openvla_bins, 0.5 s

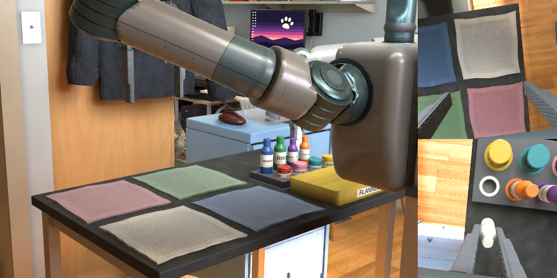R 298 -11 1951, -1 97 23, -78 13 -61, 26. L -126 -103 1357, 0 98 22, -77 14 -63, 128. Base. Camera 1274, 1 -98 -22

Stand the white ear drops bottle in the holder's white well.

160 147 96 128 128 128 42 128 128 128 128 128 128 255 128 128 128
